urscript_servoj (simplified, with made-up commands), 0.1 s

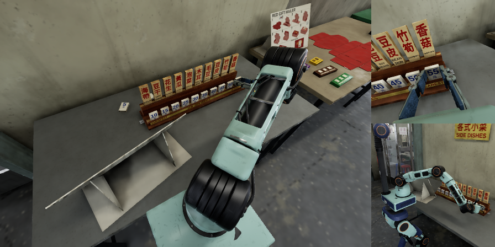R joints 61 67 -14 75 101 69 -137, 499 -545 871, 93 2 -36, 2 -100 0, 41. Torso joints 332. Base. Camera -15 99 1461, 53 -29 -80, -48 -88 0
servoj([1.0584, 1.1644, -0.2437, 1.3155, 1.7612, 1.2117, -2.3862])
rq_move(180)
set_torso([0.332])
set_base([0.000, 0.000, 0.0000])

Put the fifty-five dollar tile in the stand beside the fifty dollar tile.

servoj([1.0680, 1.1785, -0.2347, 1.3144, 1.7737, 1.2204, -2.4101])
rq_move(200)
set_base([0.000, 0.000, -0.0002])
